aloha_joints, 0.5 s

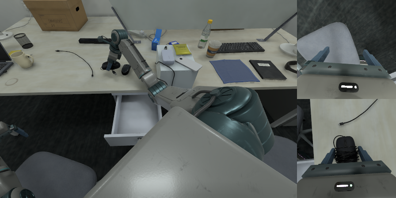R joints 44 22 76 37 -96 -46, 753 -380 837, 40 28 -87, 69 -72 9, 73. L joints 45 0 64 0 -109 0, 724 240 729, 0 0 -100, 0 -100 0, 110. Torso joints 619. Camera 107 -57 1324, 43 -46 -78, -73 -68 0
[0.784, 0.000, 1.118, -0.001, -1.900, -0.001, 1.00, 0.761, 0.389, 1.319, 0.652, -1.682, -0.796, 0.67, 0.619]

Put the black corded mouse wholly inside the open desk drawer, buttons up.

[0.784, 0.000, 1.117, -0.002, -1.899, -0.001, 1.00, 0.463, 0.464, 1.819, 0.820, -1.803, -0.682, 0.58, 0.619]
